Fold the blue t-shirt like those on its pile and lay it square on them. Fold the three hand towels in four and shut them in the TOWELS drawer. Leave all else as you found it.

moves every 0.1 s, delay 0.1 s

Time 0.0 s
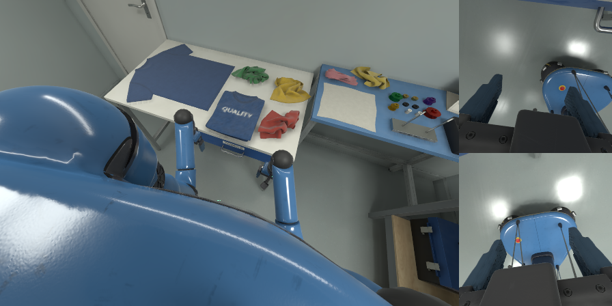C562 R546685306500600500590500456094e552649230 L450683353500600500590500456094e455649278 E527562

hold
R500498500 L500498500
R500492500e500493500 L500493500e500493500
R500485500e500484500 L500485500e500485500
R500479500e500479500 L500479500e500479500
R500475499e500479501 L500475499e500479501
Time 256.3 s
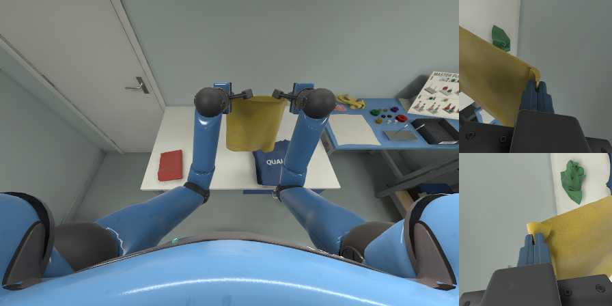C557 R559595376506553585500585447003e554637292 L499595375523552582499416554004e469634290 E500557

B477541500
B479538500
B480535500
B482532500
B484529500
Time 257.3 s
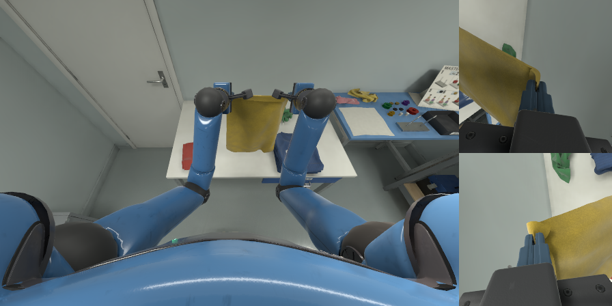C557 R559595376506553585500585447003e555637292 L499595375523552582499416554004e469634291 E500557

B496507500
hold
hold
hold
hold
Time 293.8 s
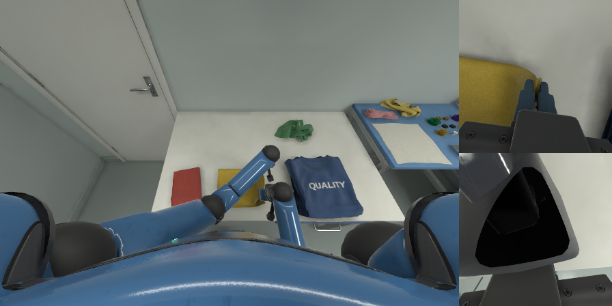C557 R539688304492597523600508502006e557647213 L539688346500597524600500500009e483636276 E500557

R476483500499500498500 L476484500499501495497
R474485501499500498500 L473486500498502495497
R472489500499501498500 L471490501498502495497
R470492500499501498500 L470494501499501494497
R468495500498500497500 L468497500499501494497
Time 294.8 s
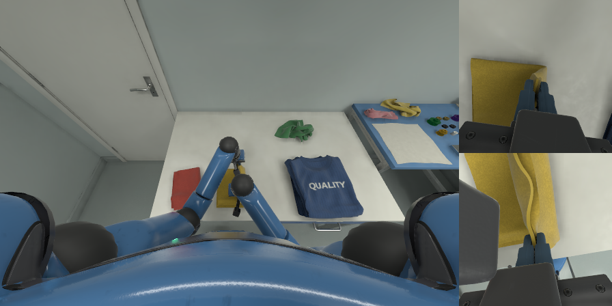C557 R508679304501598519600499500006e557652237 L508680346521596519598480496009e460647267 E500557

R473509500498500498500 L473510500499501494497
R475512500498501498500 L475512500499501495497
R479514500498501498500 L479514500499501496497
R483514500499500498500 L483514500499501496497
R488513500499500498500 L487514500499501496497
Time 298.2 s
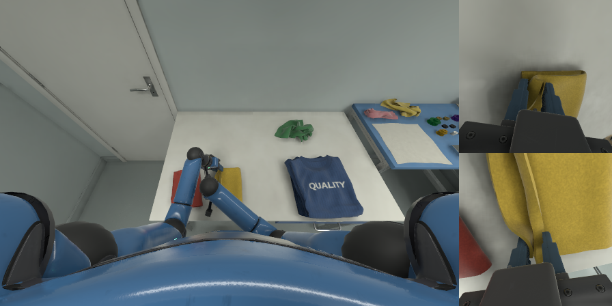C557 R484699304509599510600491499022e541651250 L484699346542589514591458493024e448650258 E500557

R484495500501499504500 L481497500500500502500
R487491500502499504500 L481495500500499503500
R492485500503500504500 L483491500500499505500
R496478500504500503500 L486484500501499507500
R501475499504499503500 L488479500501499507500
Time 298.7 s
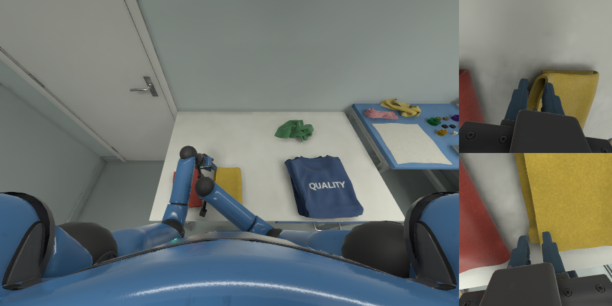C557 R477695304502599513600498499021e540651251 L474697346538592514593463494024e446650258 E500557

R505477497504499502500 L487479500501499507500
R511480496505500501500 L485480501501499507500
R517482494505500501500 L483481500501499506500
R520485493504500502500 L483483500501499505500
R523488492503500501500 L484484500501499505500
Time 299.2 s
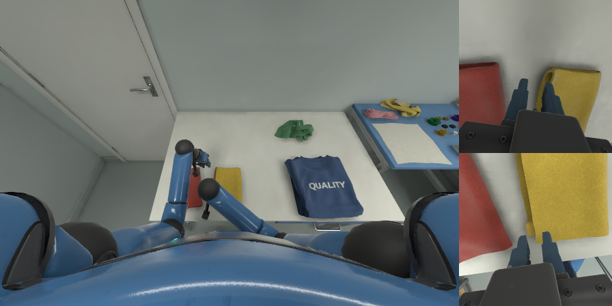C557 R481683303498598522600502500021e544651247 L466686346525595517597475495024e446650259 E500557

R524490492503500501500 L485485500501499505500
R524493493503500501500 L487488500501499504500
R522495494502499500500 L488490500501499504500
R519496494502500500500 L489491501501500503500
R516497495502500500500 L491493500501500502500
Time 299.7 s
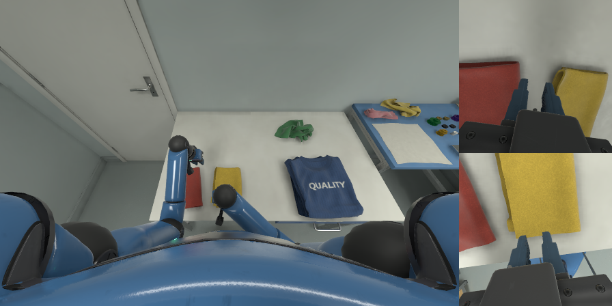C557 R493678299495596527600504501021e555652240 L458678346517597520599483497024e446650260 E500557

R514498496 L493494500501500502500
R509499497501500500500 L495496500
R504500498
hold
hold
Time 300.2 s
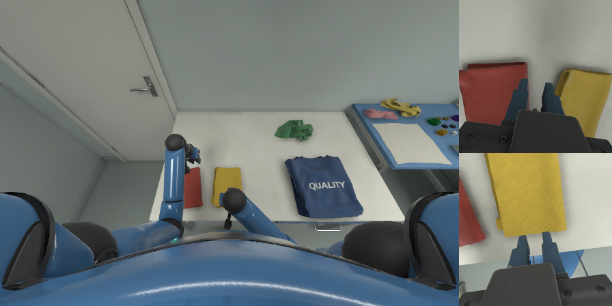C557 R499677297495596529600505501021e561651235 L454676346515597521599486496024e445650260 E500557

B500500499
B498499493
B495498482
B491496468
B487494456
B484493446
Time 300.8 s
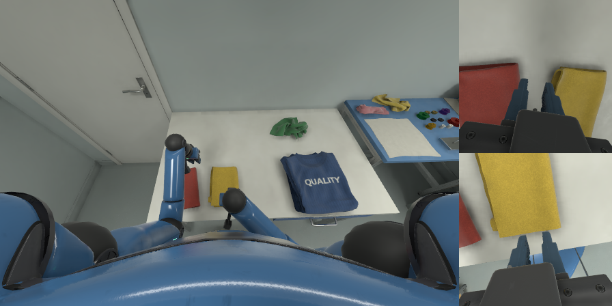C557 R500677297496596529600504501021e562651235 L455676345515597520599486496024e446650259 E500557

B482493437
B480493430
B479492427
B479492426
B480492427
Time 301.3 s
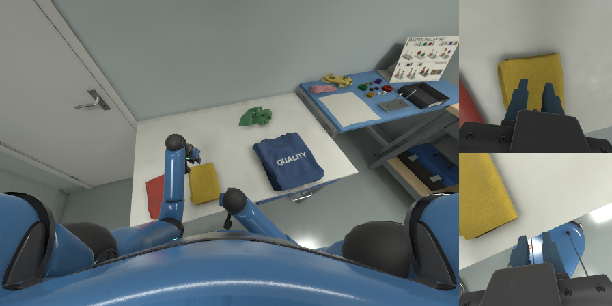C557 R499677297495596529600505501021e561651235 L454676346514597520599486496024e445650260 E500557

B481492430
B482493437
B484494445
B488495455
B491496468
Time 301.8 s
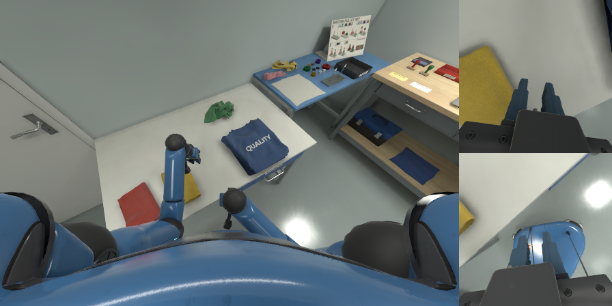C557 R499677297495596529600505501021e560651235 L454676346514597520599486496024e445650260 E500557

B495498481
hold
hold
hold
hold
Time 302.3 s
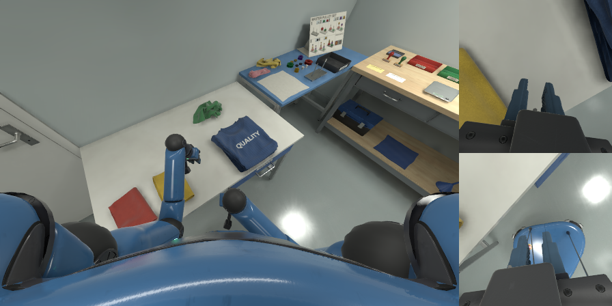C557 R499677297495596529600505501021e561651235 L454676346514597521599486496024e445650260 E500557

hold
R504499503500501501514
R507500508500502502500
R508500511501502503500
R509500512501502503500
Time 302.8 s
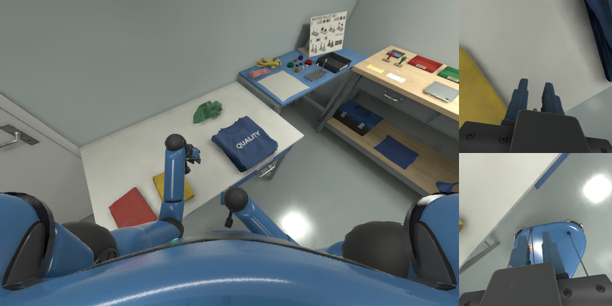C557 R501677299494595529600506500024e561651235 L454676346514597521599486496024e445650260 E500557

R510500512501502503500
R511500513501502503500
R513500515501503503500
R514500517501504504500
R515500518501504505500
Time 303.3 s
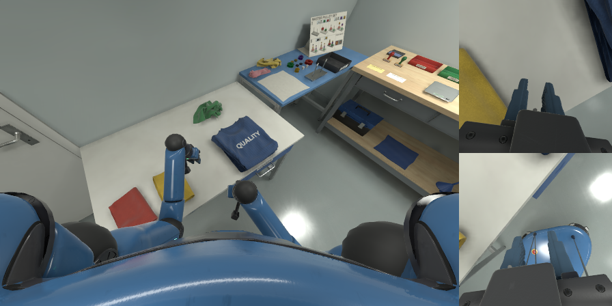C557 R507677306490595531599512496035e561651232 L454676346515597521599486496024e445650260 E500557

R518500519501504505500
R520501521501505505500
R521501522502505506500
R523501521502506507500
R526501521502506507500
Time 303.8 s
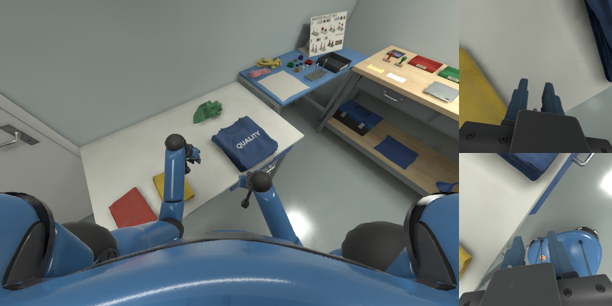C557 R516677317482593534597523488035e558651229 L454676346515597521599486496024e445650260 E500557

R528502521502506508500
R529504520502507509500
R531507518502508509500
R532512517502509509500
R533517516502509510500
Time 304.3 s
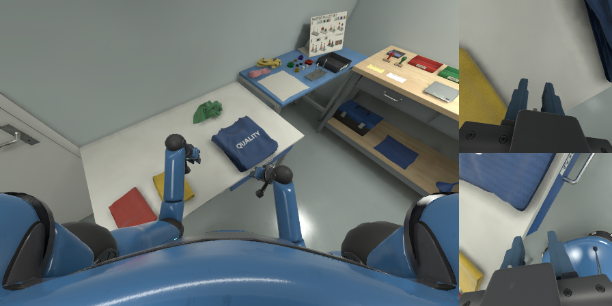C557 R532680328472588539589539477035e554651229 L454676346515597521599486496024e445650260 E500557

R533521515502508510500
R532524514502508510500
R531527513502509510500
R529527513502509510500
R526526512502508509500
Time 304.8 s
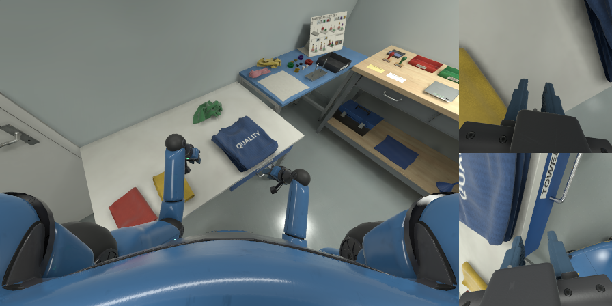C557 R550692337462580547575556465035e550652232 L454676346515597521599486496024e445650260 E500557

R522525511502507508500
R519524511502507508500
R516522510502507508500
R514521510501507508500
R512521508501507507500
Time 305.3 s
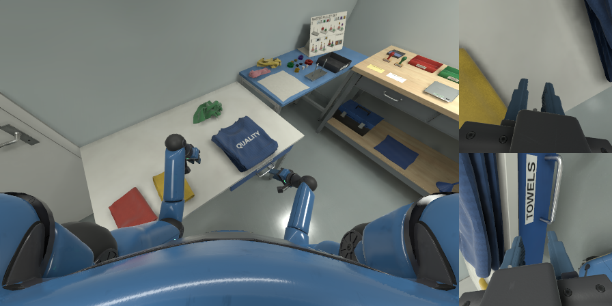C557 R561705343456570556558570458035e552652240 L454676346515597521599486496024e445650260 E500557

R510520508501506506500
R508519506501505506500
R508517506501504505500
R506515505501504504500
R505513505501504504500
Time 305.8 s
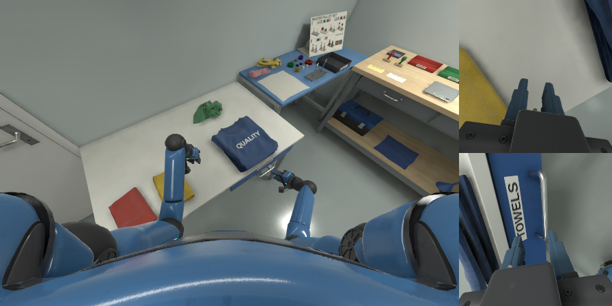C557 R567716347453564561544577454035e556652247 L454676346515597521599486496024e445650260 E500557

R504513503500503504500
R504511503500503503500
R504510503501503503500
R503509503501502503500
hold
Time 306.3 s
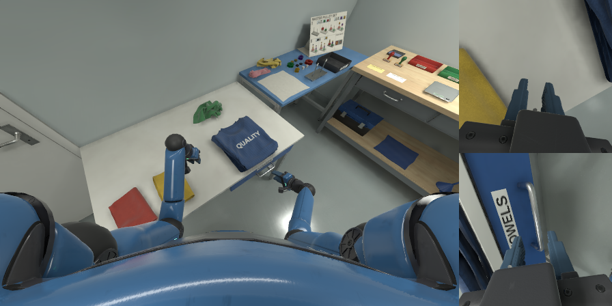C557 R569723350453559565536580453035e559651251 L454676346515597521599486496024e445650260 E500557

R500502500
hold
hold
R499501502
R497503504
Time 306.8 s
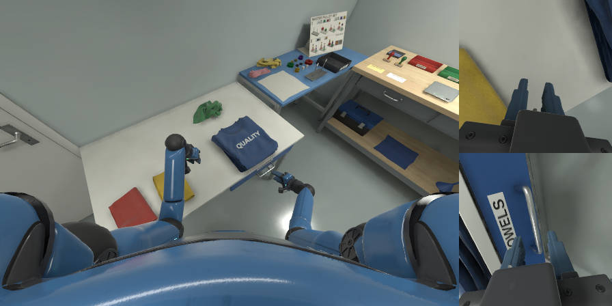C557 R569725350452559566534581453035e560651253 L454676346515597521599486496024e445650260 E500557

R495506507
R493508508
R492509510
R491511512
R490512512500501500500
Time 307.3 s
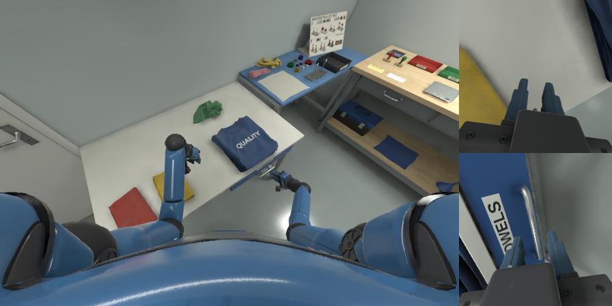C557 R566728354452559565535581453035e562650257 L454676346514597521599486496024e445650260 E500557

R490511512
R492510511
R493508509
R494506506
R496504504
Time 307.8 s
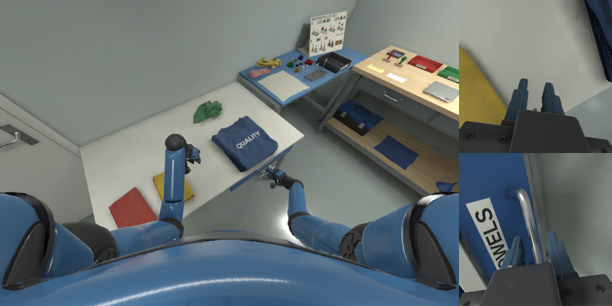C557 R561734360453558566534581452035e564648266 L454676346514597521599486496024e445650260 E500557

R499502503
hold
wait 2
R500499500500500500464
hold
hold
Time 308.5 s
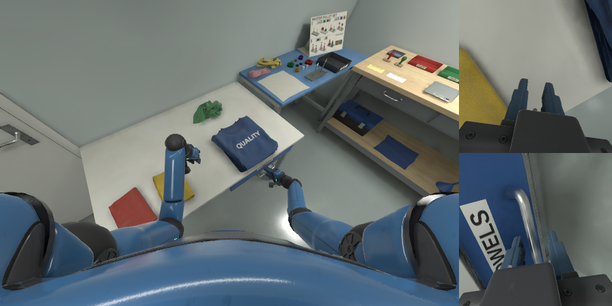C557 R560735362453559566534581452035e565647269 L454676346514597521599486496024e445650260 E500557

hold
hold
hold
hold
hold
hold
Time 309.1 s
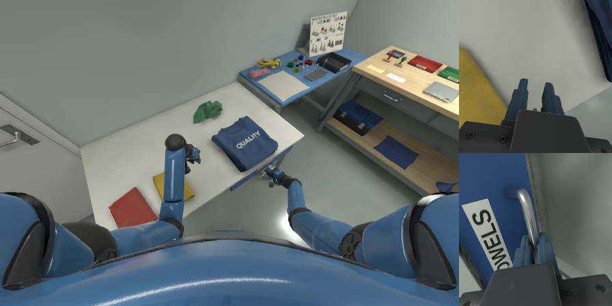C557 R561735362453558566534581453012e565647269 L455676346515597521599486496024e445650260 E500557

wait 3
R501502497
R503502494
R505502491
R507502489
R509502485
R511502482
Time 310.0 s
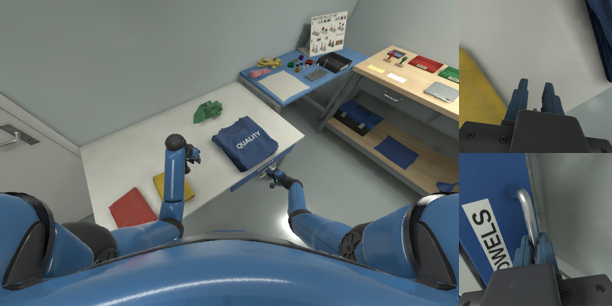C557 R562735360453558566534581453012e565648267 L455676346515597520599486496024e446650260 E500557

R512502481
R512501481
R513501481
R514501479
R516501477
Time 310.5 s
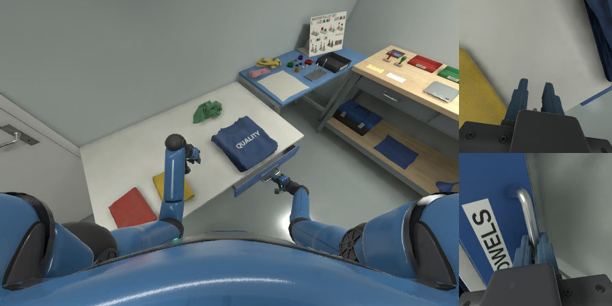C557 R568735351453558566535581453012e564649260 L454676346514597521599486496024e445650260 E500557

R517501475
R517501474499500500500
R517501474
R516501475
R515501476
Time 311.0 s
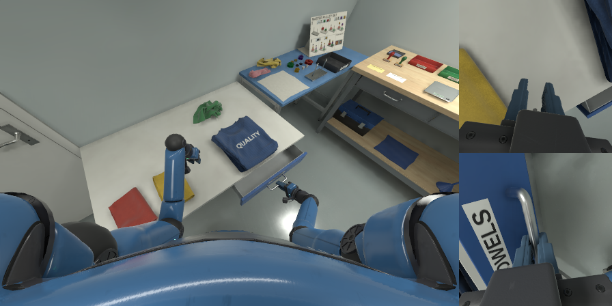C557 R577735338452559566535581453012e563651253 L454676346515597521599486496024e445650260 E500557

R514501478
R513501480
R512501482
R510501484
R508501486
